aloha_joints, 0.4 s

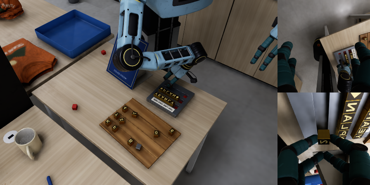R joints 43 34 -93 116 -119 101 -23, 202 -132 60, -34 -29 -89, 38 -91 15, 16, tips 19 -16 130, 19 16 131, -19 5 127, -19 -6 127. L joints 93 16 -78 77 -90 103 -29, 511 38 360, 0 0 -100, 0 -100 0, 112, tips 19 66 131, 19 -66 131, -19 -66 131, -19 66 131. Torso joints 746. Base. Camera 811 -626 836, -59 32 -75, 47 88 0
[1.617, 0.276, -1.358, 1.341, -1.579, 1.801, -0.502, 1.00, 0.019, 0.066, 0.131, 0.019, -0.066, 0.131, -0.019, -0.066, 0.131, -0.019, 0.066, 0.131, 0.759, 0.586, -1.618, 2.023, -2.072, 1.770, -0.410, 0.14, 0.019, -0.016, 0.130, 0.019, 0.016, 0.131, -0.019, 0.005, 0.127, -0.019, -0.006, 0.127, 0.746, 0.000, 0.000, 0.000]

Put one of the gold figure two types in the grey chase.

[1.617, 0.276, -1.358, 1.341, -1.579, 1.801, -0.502, 1.00, 0.019, 0.066, 0.131, 0.019, -0.066, 0.131, -0.019, -0.066, 0.131, -0.019, 0.066, 0.131, 0.744, 0.621, -1.610, 2.015, -2.069, 1.697, -0.476, 0.01, 0.019, -0.001, 0.124, 0.019, -0.006, 0.121, -0.019, -0.005, 0.121, -0.019, 0.004, 0.121, 0.746, 0.000, 0.000, 0.000]
